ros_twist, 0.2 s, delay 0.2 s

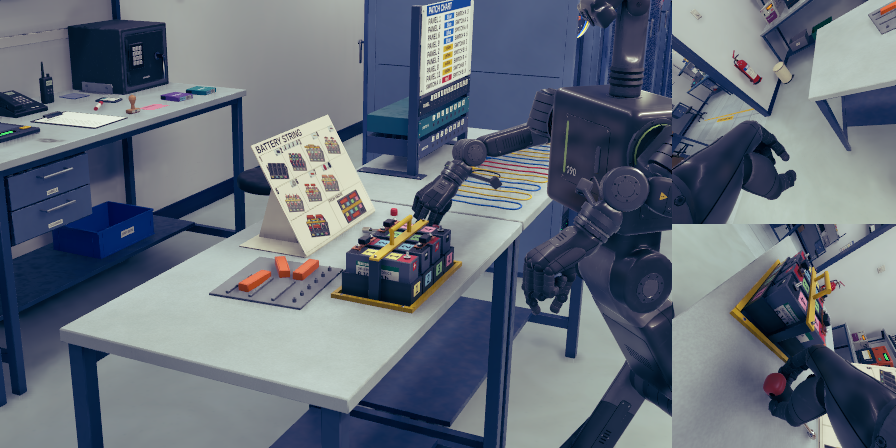R 200 -455 45, 20 -28 -94, 81 58 0, 24, tips 16 23 125, 24 61 126, 6 63 126, -10 40 63, -21 39 57. L 365 371 202, 0 0 -100, -99 17 0, 6, tips 16 -32 124, 16 -62 126, 6 -43 74, -10 -40 66, -22 -39 59. Base. Camera 1124 1567 792, -30 -90 -31, -95 32 0

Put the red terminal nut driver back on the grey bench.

right_twist: {linear: {x: -0.002, y: 0.001, z: -0.021}, angular: {x: 0.00, y: 0.00, z: 0.00}}
right_gripper: {position: 0.009}
right_thumb: {thumb_x: 0.000, thumb_y: 0.000, thumb_z: 0.000}
right_index: {index_x: 0.000, index_y: 0.000, index_z: 0.000}
right_middle: {middle_x: 0.000, middle_y: 0.000, middle_z: 0.000}
right_ring: {ring_x: 0.000, ring_y: 0.000, ring_z: 0.000}
right_little: {little_x: 0.000, little_y: 0.000, little_z: 0.000}
left_twist: {linear: {x: 0.002, y: -0.002, z: 0.000}, angular: {x: 0.00, y: 0.00, z: 0.00}}
left_gripper: {position: 0.006}
left_thumb: {thumb_x: 0.000, thumb_y: 0.000, thumb_z: 0.000}
left_index: {index_x: 0.000, index_y: 0.000, index_z: 0.000}
left_middle: {middle_x: 0.000, middle_y: 0.000, middle_z: 0.000}
left_ring: {ring_x: 0.000, ring_y: 0.000, ring_z: 0.000}
left_little: {little_x: 0.000, little_y: 0.000, little_z: 0.000}
cmd_vel: {linear: {x: 0.000, y: 0.000}, angular: {z: 0.00}}
